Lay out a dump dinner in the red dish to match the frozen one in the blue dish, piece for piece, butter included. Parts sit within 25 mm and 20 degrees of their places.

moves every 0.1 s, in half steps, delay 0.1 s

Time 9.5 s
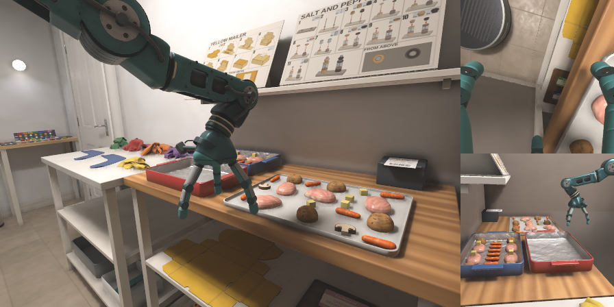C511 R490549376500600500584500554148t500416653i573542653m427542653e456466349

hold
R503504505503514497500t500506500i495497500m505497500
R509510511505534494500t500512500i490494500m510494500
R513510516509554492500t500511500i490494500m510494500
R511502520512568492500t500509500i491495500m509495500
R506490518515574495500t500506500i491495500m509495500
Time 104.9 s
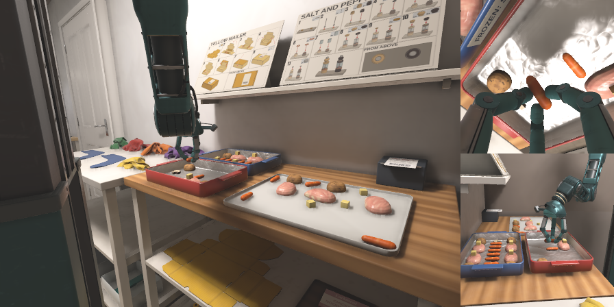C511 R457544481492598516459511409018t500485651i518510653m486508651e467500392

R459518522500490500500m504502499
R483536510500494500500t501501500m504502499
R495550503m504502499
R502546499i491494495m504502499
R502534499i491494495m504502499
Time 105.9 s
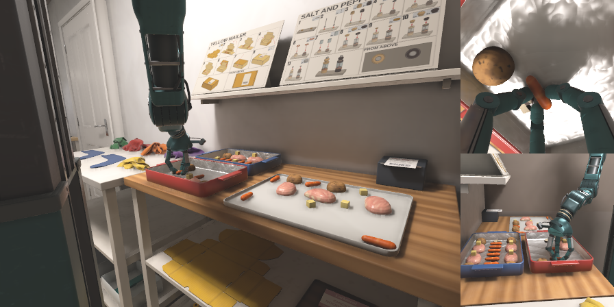C511 R446558486490599514468510406018t500485652i518510653m486508651e462495398

Rt500497500i501501500m498501500
Rt500497500i501501500m497502500
Rt500496500i503502499m496502500
Rt500496500
Rt500496501i501500500
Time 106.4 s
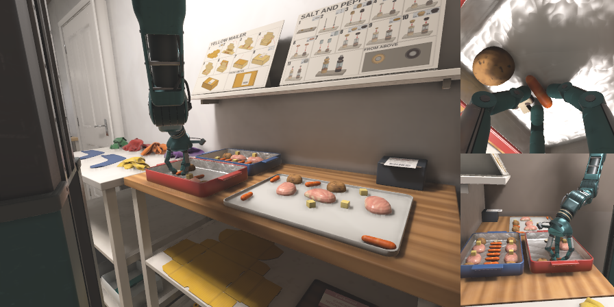C511 R446558487490599514468510406025t500481652i521512653m483510652e462495398

Ri499499501m498501501
hold
Rt500499500i499499500
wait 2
R500468500
R502440499
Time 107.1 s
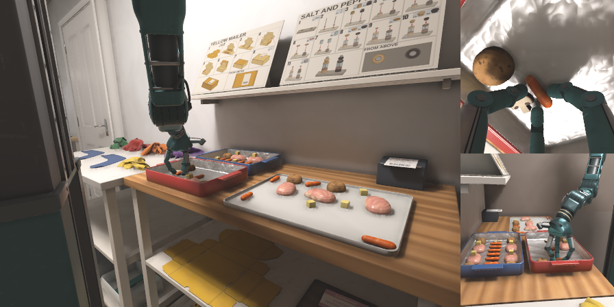C511 R446558487490599514468510406030t500477653i520512653m480511652e462495398

R507438495
R516454491500504500500t500498500i502501500m497502500
R547468477502510499500t500492500i507504500m492504500
R580480461500516497500t500487500i511507500m488507500
R603486449500520497500t500487500i511507500m489507500
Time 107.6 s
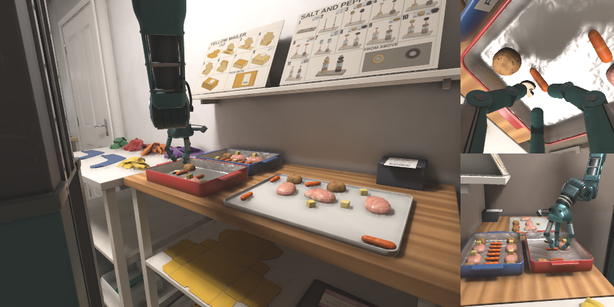C511 R453544483492598516463512408040t500472653i524514653m476514652e466500392

R614486444500522497500
R619486440499524496500
R619488440498524494500
R619492443497526495500
R619496443498526497500
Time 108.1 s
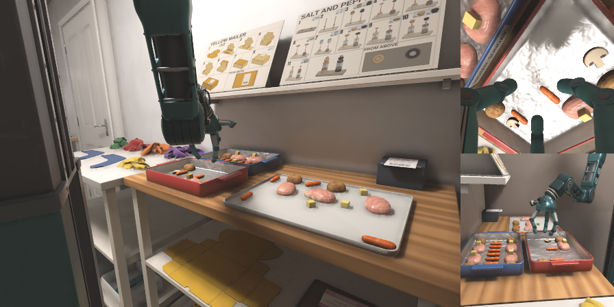C511 R482541469497598517446513417061t500461653i533519653m467519652e474506381

R620500442498526497500
R619502440498526497500
R618504441496528498500
R618508441496528498500
R619510443496528498500
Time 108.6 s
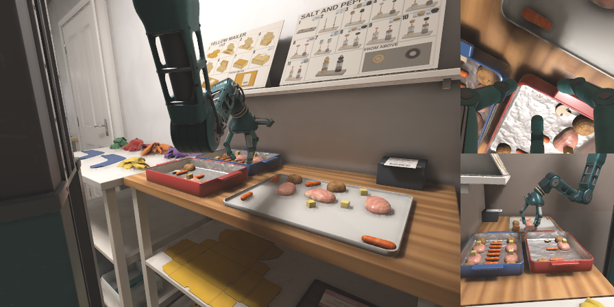C511 R514541453503599515427513432061t500461653i534519653m466519652e482509373

R619512443497528500500
R619512443497528500500
R618514441494530499500
R618516441494530499500
R616516442496528501500
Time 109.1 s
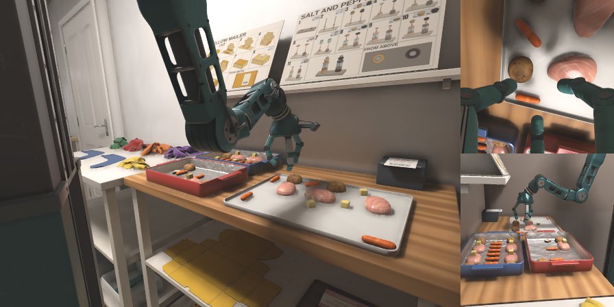C511 R547544437506599510412510454061t500461653i534519653m466519652e491508371

R607516444496526501500
R595516450496524501500
R576514461496520501500
R554510472496514501500
R528506485
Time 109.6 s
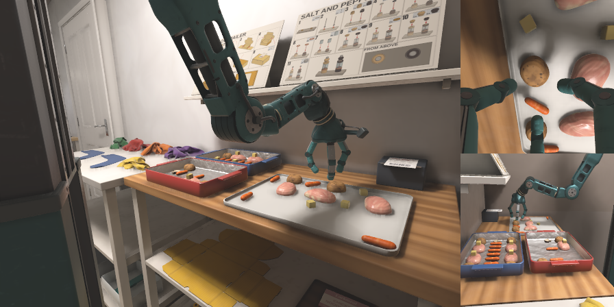C511 R574549423506600505403507475061t500461653i534519653m466519652e504503373

hold
hold
hold
hold
hold
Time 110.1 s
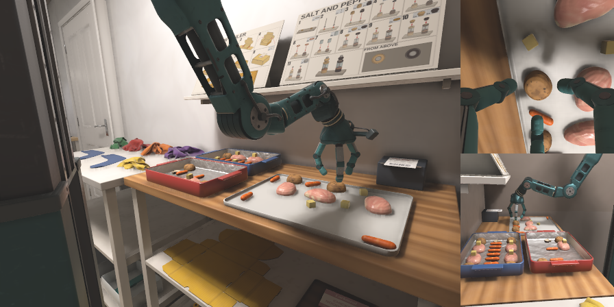C511 R577549421506600504403507478061t500461653i534519653m466519652e506502373

R500526500
R500552500500498500500
R499554498
R500538500500498500500
R500520500
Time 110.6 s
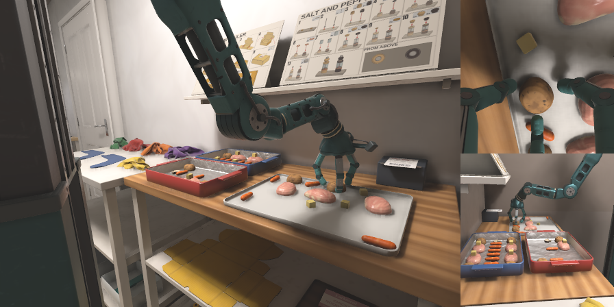C511 R577559421506600504403506477061t500461653i534519653m466519652e506503373

hold
R500506500t500505500i496498500m504498500
hold
Rt500505500m504498500
Rt500505500i497498501m504498500
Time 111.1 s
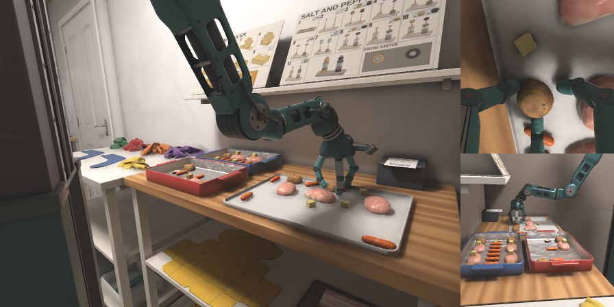C511 R577559421506600503403506476055t500465653i532518652m469518652e506503373

Rt500505500i497498501m504497500
Rt500501500i497498501m501500500
Rt500499500i496498500
Ri496498500
Ri496498500m499501500
Ri496498500
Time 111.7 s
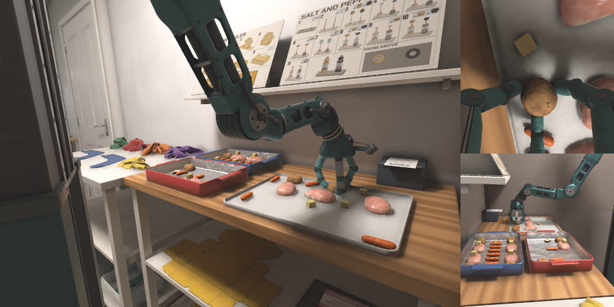C511 R577559421506600503403506476050t500468653i529517652m471517653e506503373

hold
Ri496498501
hold
hold
Rt500501500i499500500m501500500
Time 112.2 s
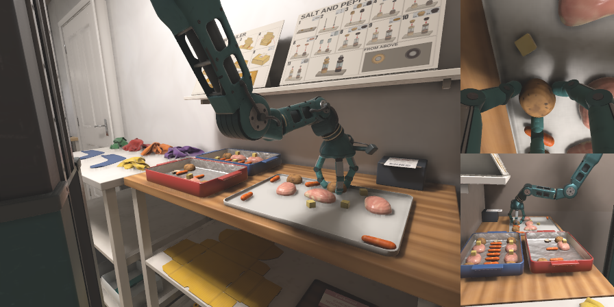C511 R577559421506600503403506476048t500467653i526515653m470517653e506503373

Rt500505498i495497498m505497498
Rt500508498i491495497m510494497
Ri491495497m509495497
hold
Rt500506498
R498502501
R498498501
R498488501
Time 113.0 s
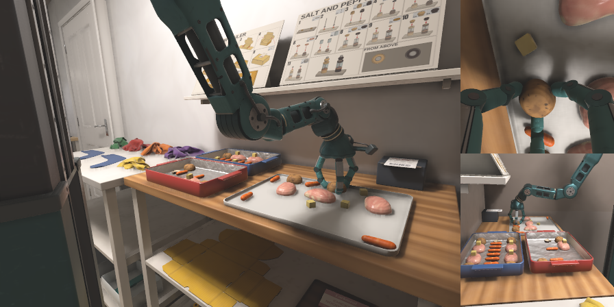C511 R577560421506600504403506476045t500469652i525515652m472516652e506503373

R500472500
R500460500
R500456500
R500466500
R500484500
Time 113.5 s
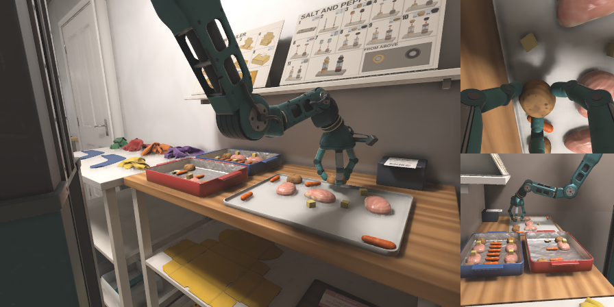C511 R577552421506600504403507476045t500469652i525515652m472516652e506503373

hold
hold
R473492517497504500500
R444482535497508500500
R417478549494510499500
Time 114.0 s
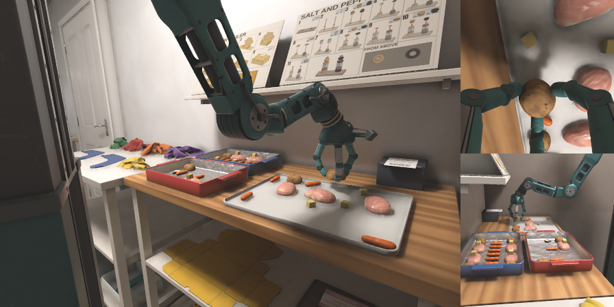C511 R573549423506600503403506478045t500469652i525515652m472516652e503503375

R401478558494512499500
R393480561496512498500
R392480562497510500500
R392480562497510500500
R393482561499510498500
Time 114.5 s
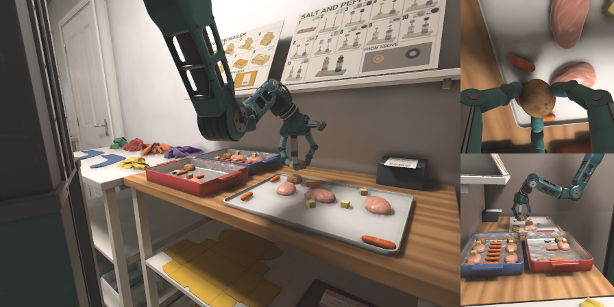C511 R549544437508600499401508487045t500469652i525515652m472516652e494504380

R392484559502510499500
R390488559502510499500
R390492559502510499500
R391498557503508498500
R399510552503508498500
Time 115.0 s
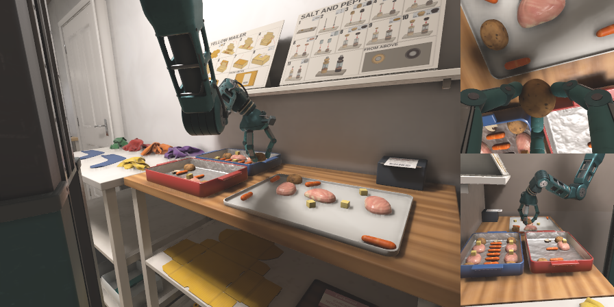C511 R519540453510599499401510497045t500469652i525515652m472516652e483501391

R411522543503508498500
R436532531503508498500
R463540517
R485550506501502502500
R497552502
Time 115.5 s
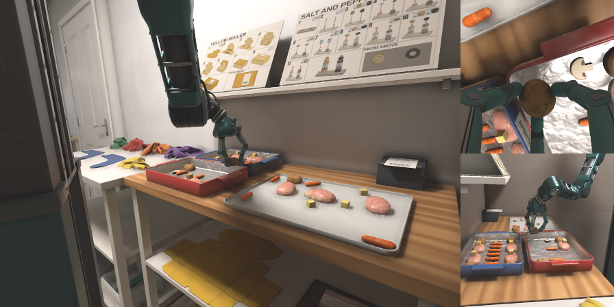C511 R499547463513599500401513504045t500469652i525515652m472516652e474497398

R502544499
R502530499
R502520499m509497498
R503514500t500504498i494497498m506497498
Rt500501500i498499500m502499500
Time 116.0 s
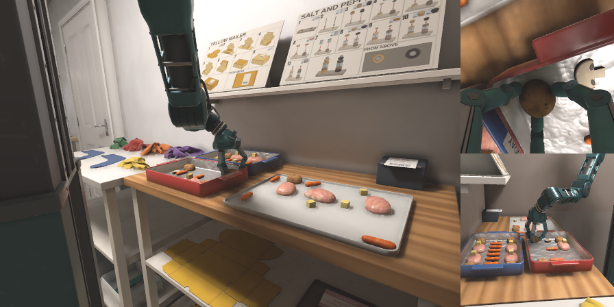C511 R499558464512599501401512504045t500469652i525515652m472516652e474496398

R500502500t500499500i501500500m499500500
Rt500499500i501501500m499501500
Rt500498500i502501500m498501500
Rt500498500i502501500m498501500
Rt500497500i503502500
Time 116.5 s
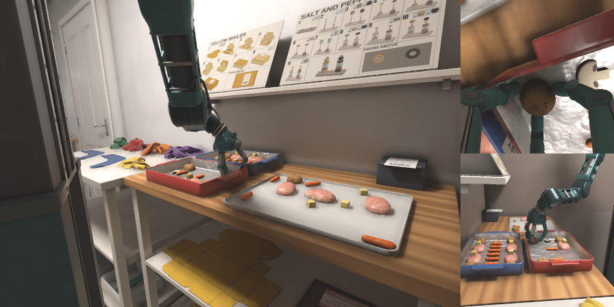C511 R499558464512599501401512504049t500468652i527516652m470517652e474496398

Ri503502500
hold
Rt500499500
hold
hold
R500468500
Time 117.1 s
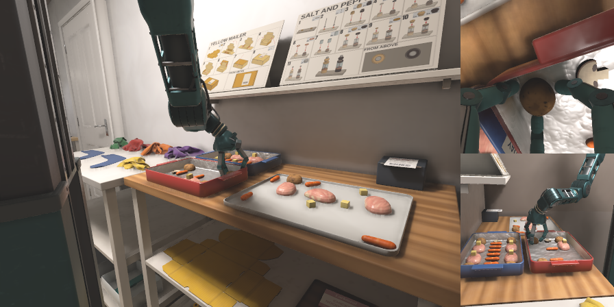C511 R499558464512599501401512504055t500464652i531518652m469518652e474496398

R500438500
R503434498
R517444493497502502500t500498500i502501500m499501500
R552456483496504505500
R586466473496504508500i502501500
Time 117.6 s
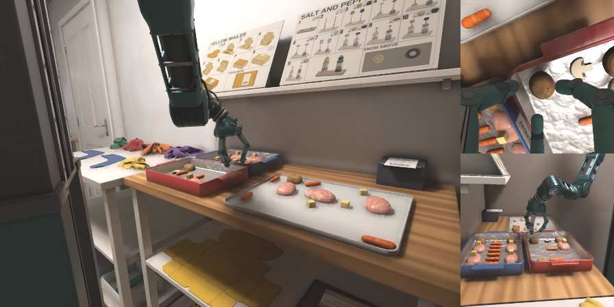C511 R501544463511599500401511505057t500463652i531518653m468518652e475497398

R610486461499504508500
R620500459502504506500
R622514458505504504500
R619520460506504501500
R608524463507504500500
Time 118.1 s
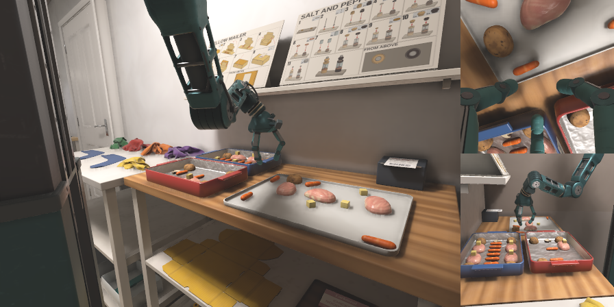C511 R532543452505600501400505509059t500462652i533519653m468519652e489498393

R595526467
R573524475506502501500
R552518483
R527510490
R508502497502500499500
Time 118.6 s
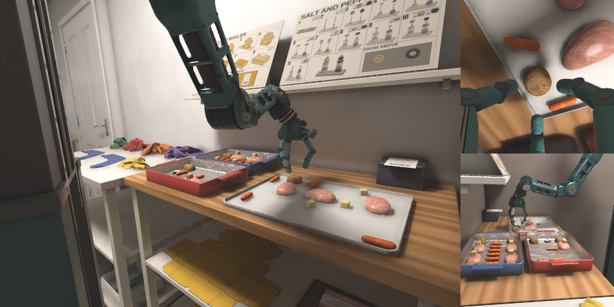C511 R552549446504600505401503511059t500462652i533519653m468519652e498499388

hold
hold
R498528501500504500500
R498552501500508500500
R500554500
